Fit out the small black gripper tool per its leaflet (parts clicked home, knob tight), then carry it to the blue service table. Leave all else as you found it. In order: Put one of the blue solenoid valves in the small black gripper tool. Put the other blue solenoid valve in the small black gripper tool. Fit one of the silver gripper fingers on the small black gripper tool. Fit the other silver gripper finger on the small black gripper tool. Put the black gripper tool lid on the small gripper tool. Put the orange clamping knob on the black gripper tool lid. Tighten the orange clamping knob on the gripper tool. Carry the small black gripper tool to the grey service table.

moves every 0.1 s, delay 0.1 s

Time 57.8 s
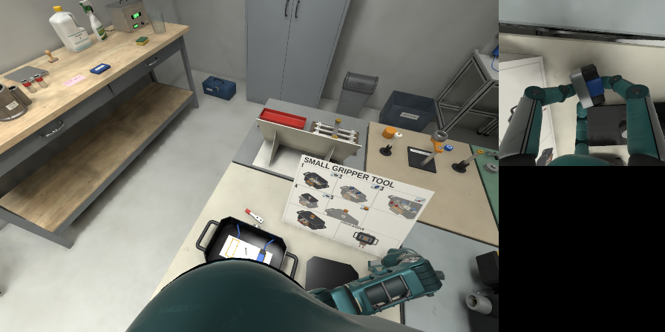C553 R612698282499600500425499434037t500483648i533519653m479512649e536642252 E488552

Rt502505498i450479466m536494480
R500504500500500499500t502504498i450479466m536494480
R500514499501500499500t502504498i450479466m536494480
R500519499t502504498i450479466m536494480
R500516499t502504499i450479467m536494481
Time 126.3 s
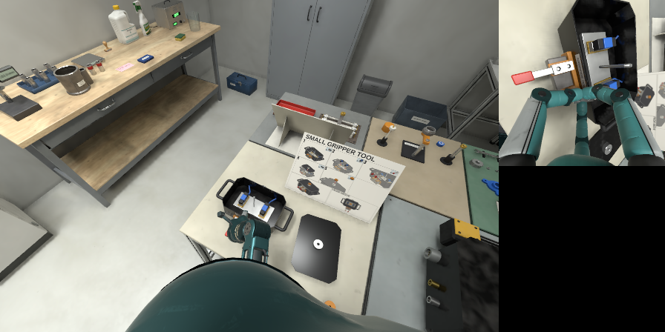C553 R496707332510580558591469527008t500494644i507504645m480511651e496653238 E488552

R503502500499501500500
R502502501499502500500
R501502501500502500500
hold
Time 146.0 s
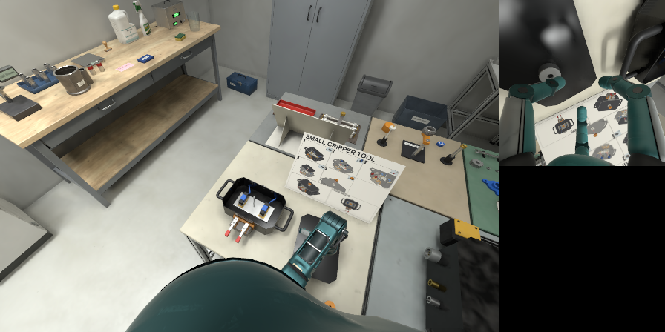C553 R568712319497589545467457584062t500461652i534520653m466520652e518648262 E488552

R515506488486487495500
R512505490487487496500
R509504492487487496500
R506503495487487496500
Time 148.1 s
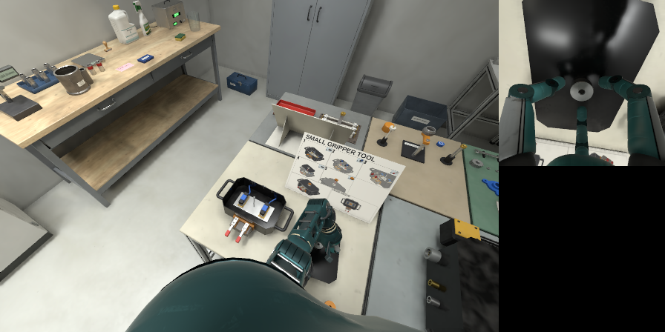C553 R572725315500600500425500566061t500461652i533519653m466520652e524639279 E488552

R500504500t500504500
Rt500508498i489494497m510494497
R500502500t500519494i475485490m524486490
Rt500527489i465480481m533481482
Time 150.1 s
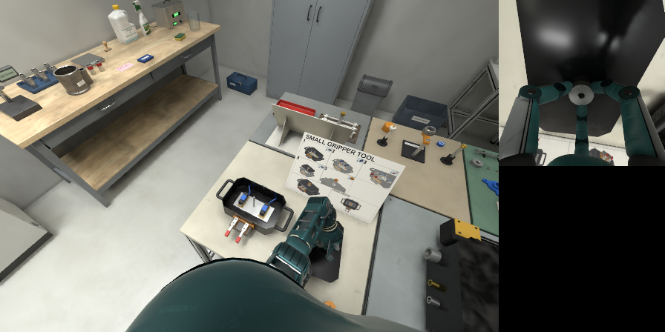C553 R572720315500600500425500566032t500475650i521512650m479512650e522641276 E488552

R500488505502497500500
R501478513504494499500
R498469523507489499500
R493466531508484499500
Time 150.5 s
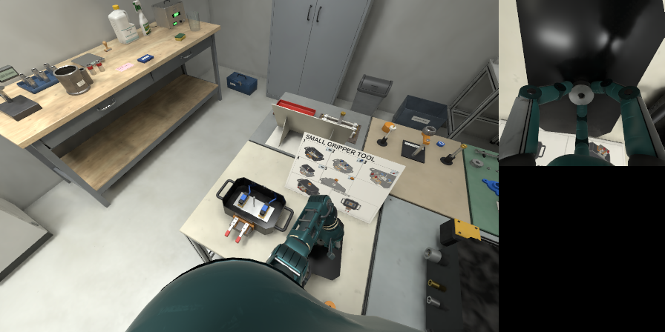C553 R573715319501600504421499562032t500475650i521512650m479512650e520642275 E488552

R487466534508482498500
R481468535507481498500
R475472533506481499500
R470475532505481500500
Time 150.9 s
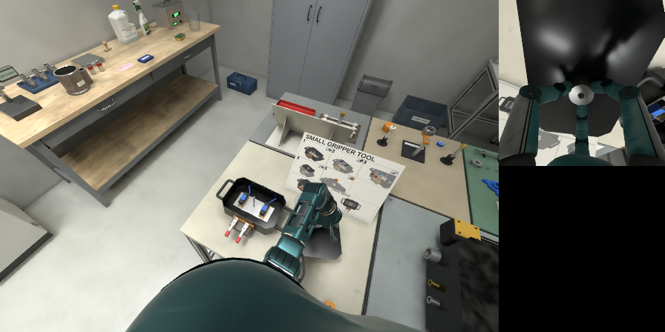C553 R565700336500599516407495535032t500475650i521512650m479512650e516643275 E488552

R466479529503480500500
R463481527502480500500
R460485524501480500500
R458487521500480500500
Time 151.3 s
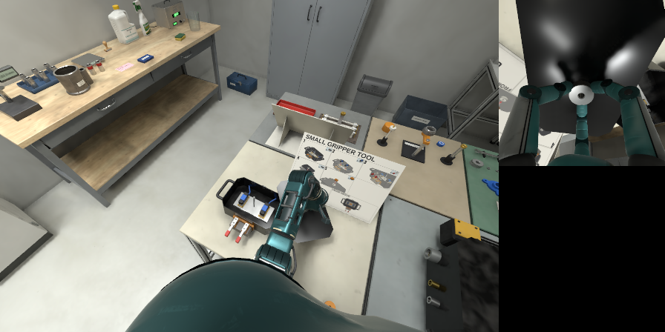C553 R550693347496598518400494507032t500475650i521512650m479512650e511643277 E488552

R457490518499480500500
R457492516498480499500
R458494513498481498500
R459495511497481498500
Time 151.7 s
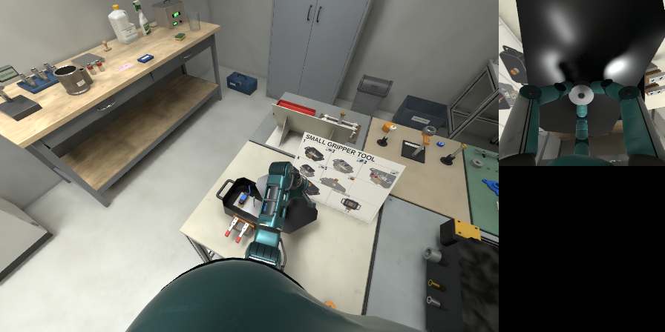C553 R534690354493599514402496481032t500475650i521512650m479512650e505643279 E488552

R459497508496481498500
R461499507496481497500
R463501506496481496500
R466502505496481496500
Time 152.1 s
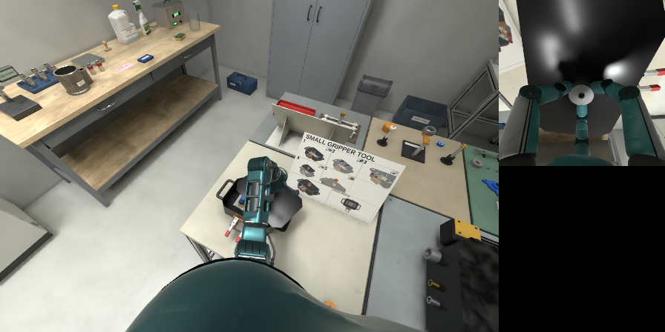C553 R517690357495600506411498455032t500475650i521512650m479512650e499642281 E488552

R472503502497484497500
R480503501498488497500
R489504500499493498500
R494503501500496499500
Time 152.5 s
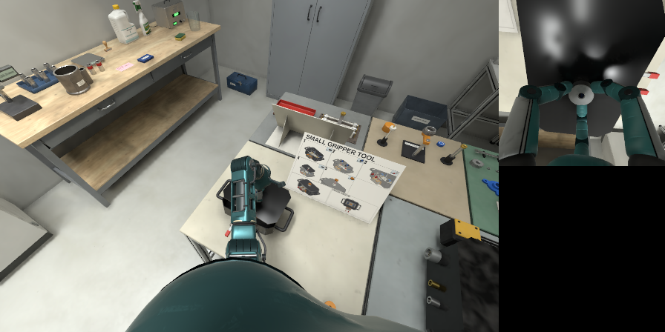C553 R507693359500600500422500437032t500475650i521512650m479512650e495642281 E488552

R498501500
hold
R500498499
R500498499500500500500
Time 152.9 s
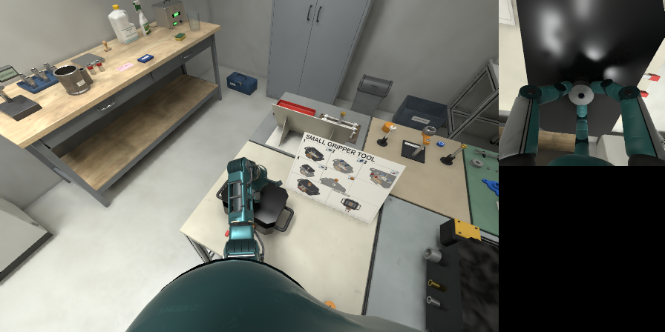C553 R506694359500600501423500436032t500475650i521512650m479512650e495642281 E488552

hold
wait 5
R500497499
hold
hold
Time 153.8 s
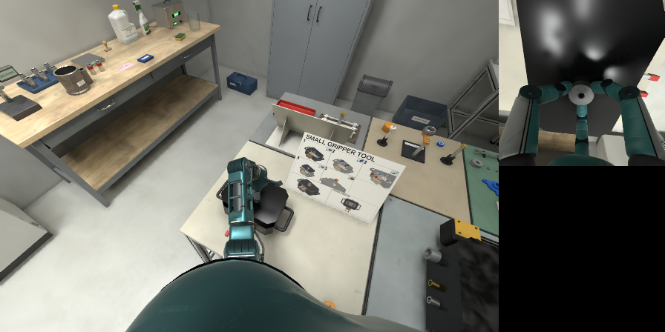C553 R506693359500600500423500436032t500475650i521512650m479512650e495642281 E488552

hold
R500503500
R501509500
R501511500
R500509499
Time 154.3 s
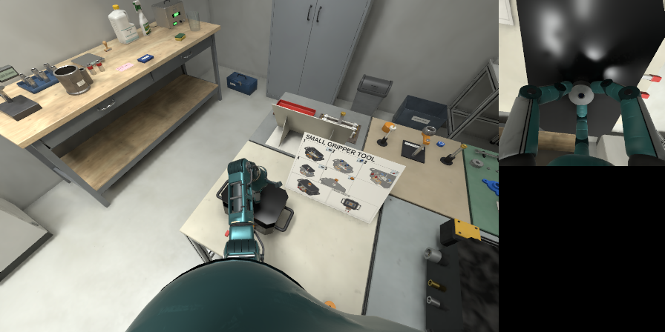C553 R506697359500600500423500436032t500475650i521512650m479512650e495642281 E488552

R500507499
R500505499
hold
hold
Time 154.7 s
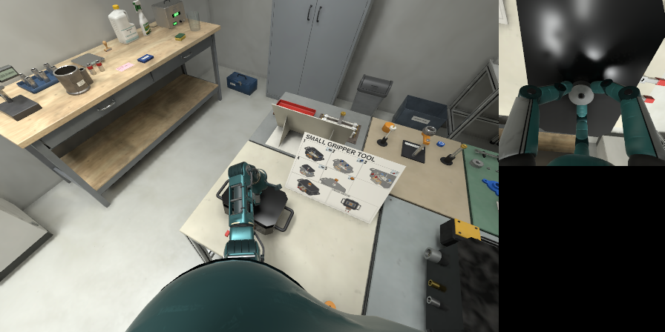C553 R506700359500600500423500436032t500475650i521512650m479512650e495643281 E488552

hold
R501506499
R501513499
R501514499
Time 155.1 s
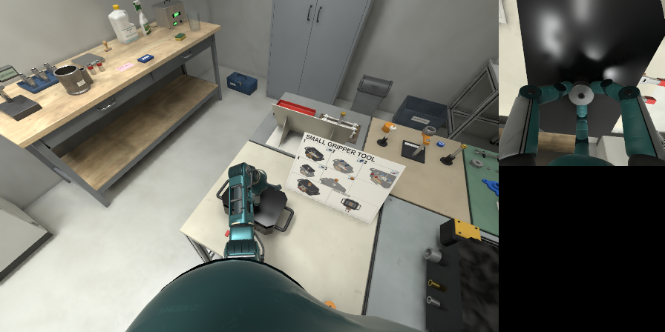C553 R506703359500600500423500436032t500475650i520512650m479512650e495643281 E488552

R501510499t500526486i466482475m534481475
R501507499
R501505499
hold
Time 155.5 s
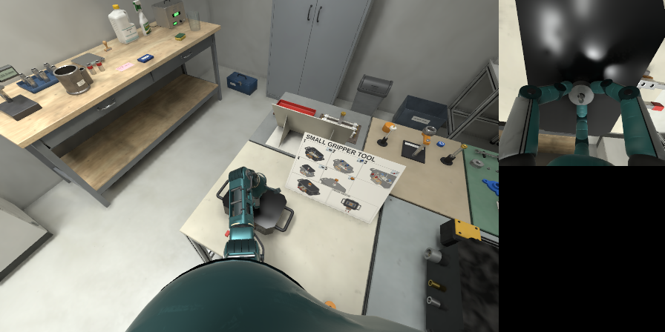C553 R506707359500600501423500436032t500475650i520512650m479512650e495642281 E488552

hold
Ri466482475m534481475
Ri466482475m534481475
R501501499t500520490i473486483m527485483
Rt500507498i490495496m510494496
Rt500499500i500500501m500500501
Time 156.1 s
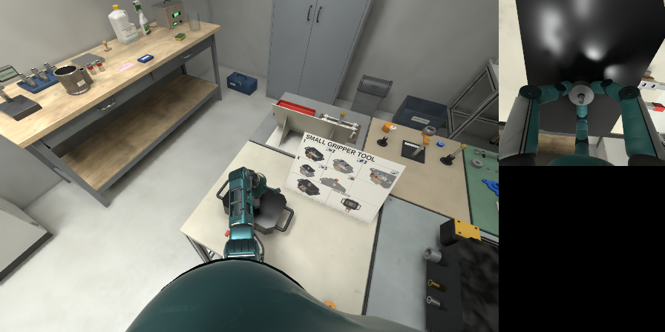C553 R506707359500600501423500436034t500474651i521512650m478512650e495642282 E488552

Rt500499500i501500500m499500500
R501502499t500498500i501501500m499501500
Ri502501499m499501499
R501502499t500494500i506504500m495503500
Rt500491501i509505501m493504501
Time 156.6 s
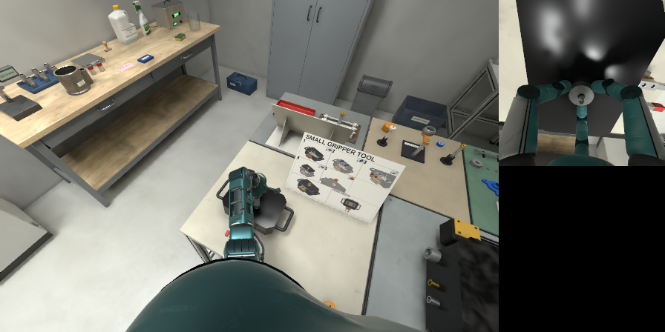C553 R506707359500600501423500436039t500472650i524514650m475514650e495642282 E488552

Rt500489502i510506502m492505502
Rt500490502i509505502m492505502
Rt500492502i508505503m493504502
Rt500498501i505503502m496502501
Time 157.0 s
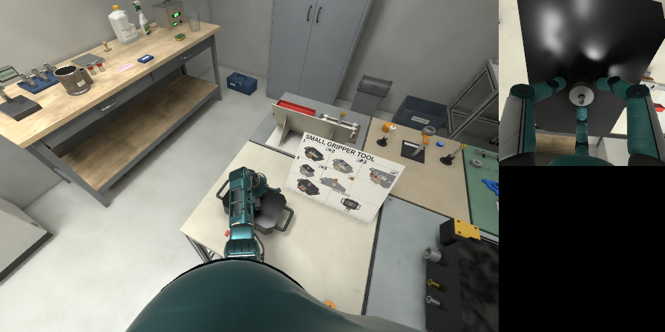C553 R506706359500600501423500436059t500460652i531518651m468518652e495642282 E488552

Rt500507499i494496499m508496499
Rt500519494i480489493m522487492
Rt500528490i468482485m533481484
Ri475486488m524486488
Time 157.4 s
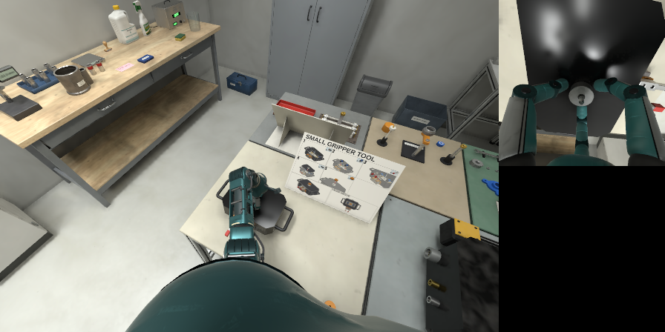C553 R506707359500600500423500436034t500474649i520512648m478513649e495642282 E488552

Rt500508498i488493495m515492494
Rt500502500i494497499m508495498
Rt500499501i498499500m505497499
R501499500t500497501i502501501m501500500
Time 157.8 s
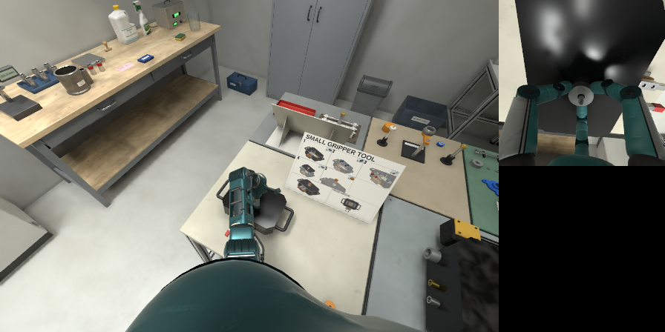C553 R506707359500600501423500436035t500473650i521512649m477513650e495642282 E488552

R503491499502500500500t500496501i503502501m500500501
R506483498506501501500t500496502i504503502m499501501
R512480494511504503500t500495502i507504503m494503502
R518484489515506505500t500494501i508505502m492505501
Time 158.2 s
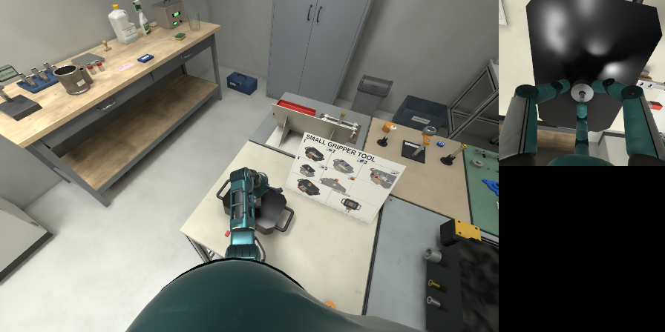C553 R509701358498600509422504438043t500468652i525515651m475515652e496645275 E488552

R522489483517506506500m493504501
R525493478517506505500t500498500i503502500m498501500
R528496471517508505500
R530498465516509505500
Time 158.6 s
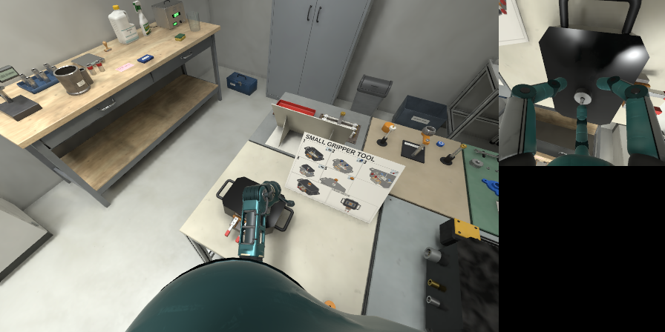C553 R519697350493594533416512448055t500464652i531518652m469518653e499652256 E488552

R531499459514509504500
R530500455512509502500
R529501453509510501500
R528503453506510501500
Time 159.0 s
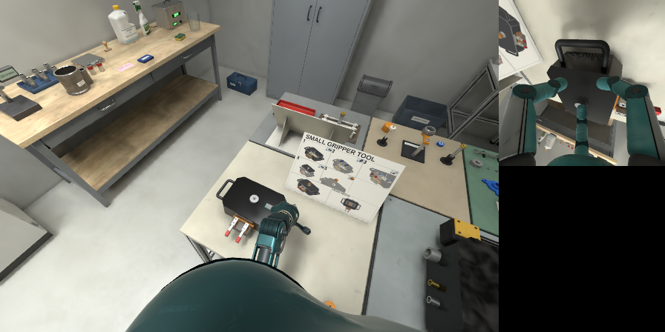C553 R531697332495586551409516462054t500465652i531518652m469518653e494653235 E488552

R527506453503511500500
R526509453501511499500
R526512454498511498500
R526514455495511499500
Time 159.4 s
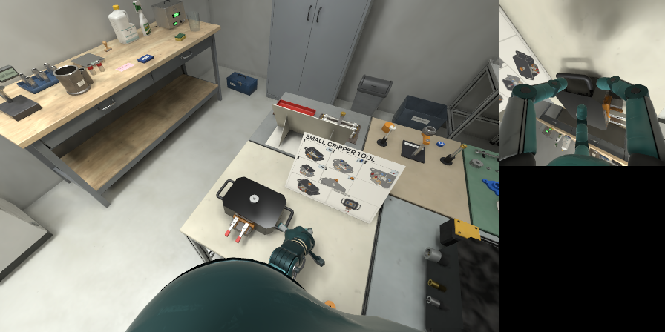C553 R542700312503585553404518477054t500465652i531518652m469518653e485651224 E488552

R525516455492510499500
R525518455489510499500
R526519456487509500500
R526520457486508501500
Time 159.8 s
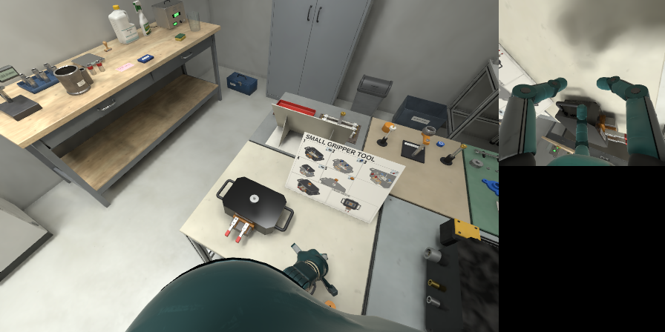C553 R553707293510591540402515489054t500465652i531518652m469518653e479650226 E488552

R526519457485508502500
R526518457484507503500
R527517456482505505500
R528515458482504506500
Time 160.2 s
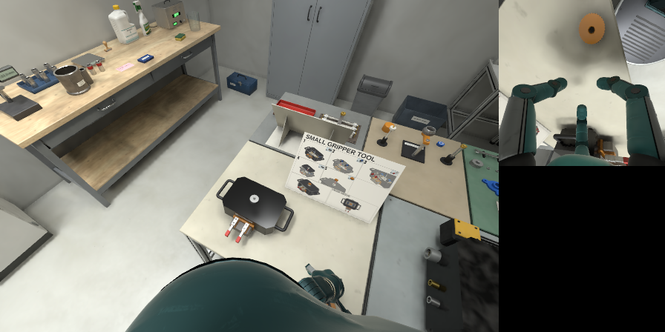C553 R565716271507599515400507496054t500465652i531518652m469518653e483652234 E488552

R524512465485503506500
R519509473488502505500
R512507483492501503500
R507506492495500501500
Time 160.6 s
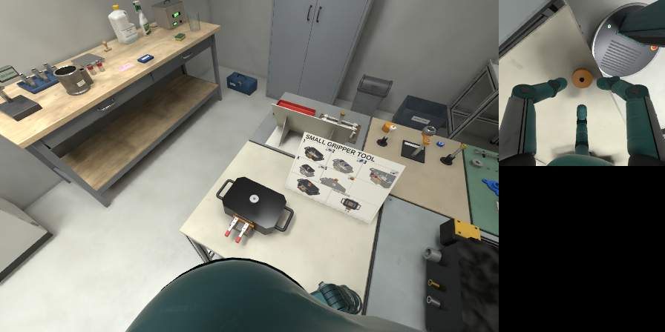C553 R571720261500600502400500498054t500465652i531518652m469518653e491653239 E488552

R502503497
R500501499
R500500500
hold
hold
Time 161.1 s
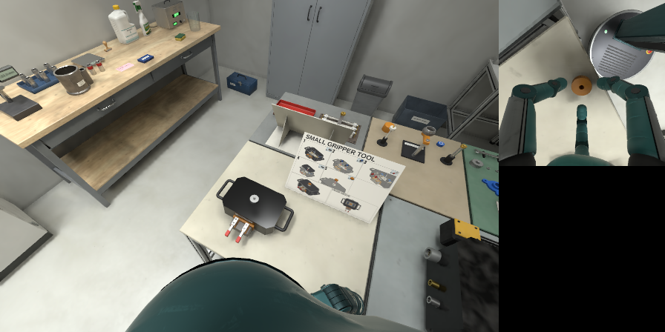C553 R572721260500600500400500497054t500465652i531518652m469518653e492653239 E488552

hold
R499509501
R499517502500501500500
R499518502
R500513501t500502500i498499500m503498500
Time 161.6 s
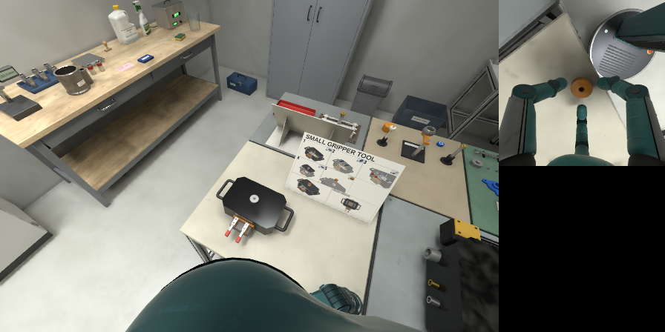C553 R572726261500600500400500498054t500465652i531518652m469518653e493653239 E488552

R501508500t500504500i496498500m504498500
R501505500t500504500
R500502500i495497499m505497499
Rt500513496i483490493m517490493
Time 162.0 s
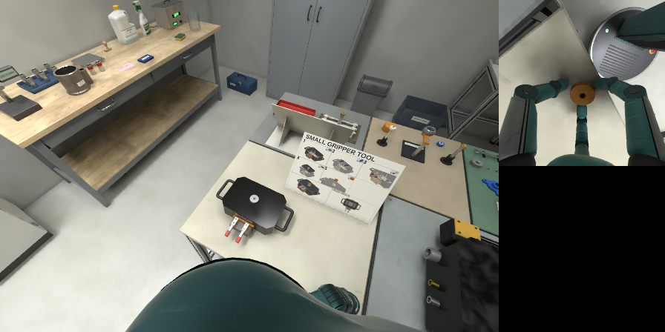C553 R572728261500600500400500498047t500468652i528516652m473516652e494653240 E488552

Rt500519492i476486488m525486487
Rt500527487i469482481m531482480
R500499500t500529484i465480475m534480475
R500495500t500528485
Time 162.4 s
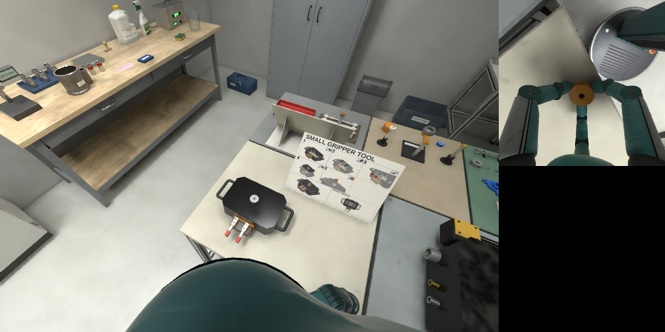C553 R572729261500600500400500498032t500475650i521512650m480512650e494653240 E488552

R500491500m533481476
R500487500
R500485500
R500489500
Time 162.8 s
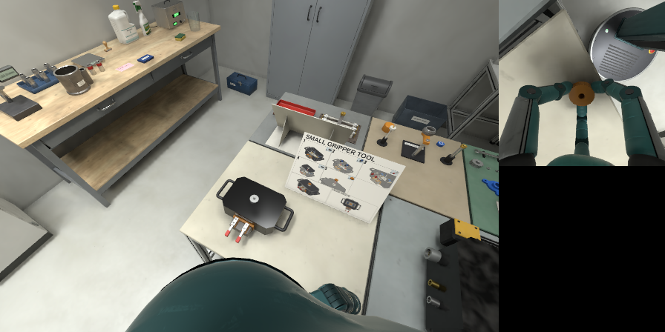C553 R572724261501600500400501498032t500475650i521512650m480511649e493653239 E488552

hold
R500500500500500501500
hold
hold
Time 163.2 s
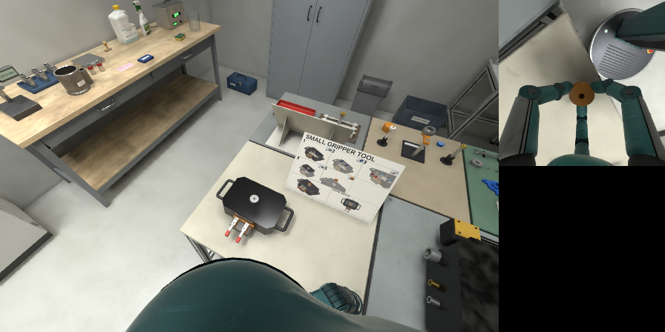C553 R572723261500600500400500498032t500475650i521512650m480511649e493653239 E488552

hold
R494496507504499500500
R487493515508497500500
R479491526512495500500
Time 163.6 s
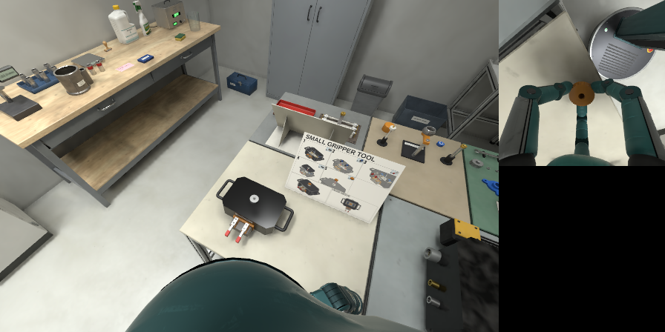C553 R570722263500600504400500497032t500475650i521512650m480511649e490653238 E488552

R475489534516494499500
R473487539518493499500
R473485542518492500500t500527486m534482477
R474482543517492501500m534482477
